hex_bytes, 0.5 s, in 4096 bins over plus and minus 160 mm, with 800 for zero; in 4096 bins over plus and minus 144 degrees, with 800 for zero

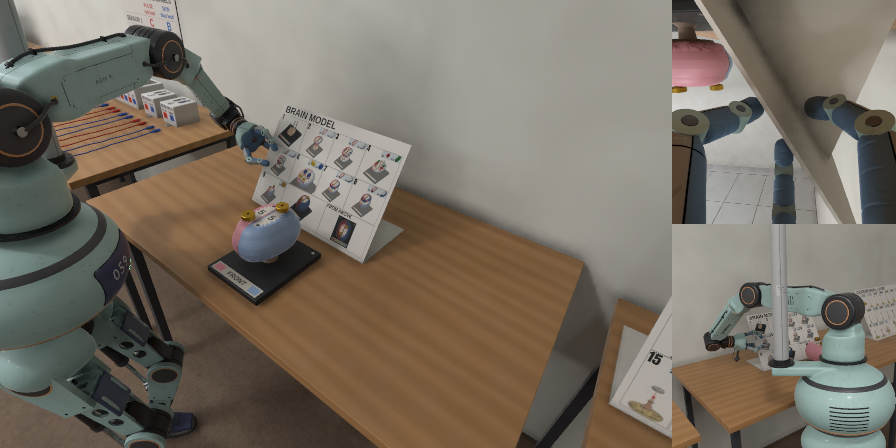R -165 464 980, 69 21 -69, 69 -49 53, 40, tips 0 -28 146, 24 14 147, -24 14 147. Base. Camera 598, 2 58 81, 100 -4 0

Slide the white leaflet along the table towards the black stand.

8657574E6800800800B7B800800800800800800800800800800800800
